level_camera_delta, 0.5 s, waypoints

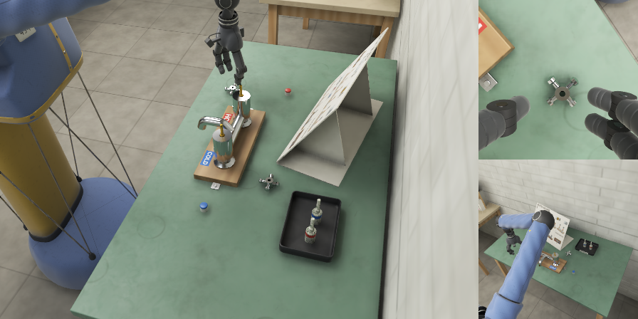R -54 807 1181, 0 100 0, -51 0 86, 59, tips 0 -41 176, 15 40 178, -15 40 178. Base. Camera 894, -3 72 69, 100 3 0

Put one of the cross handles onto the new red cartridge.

R497527514500500500501t500500500i500500500m500500500 B500500500
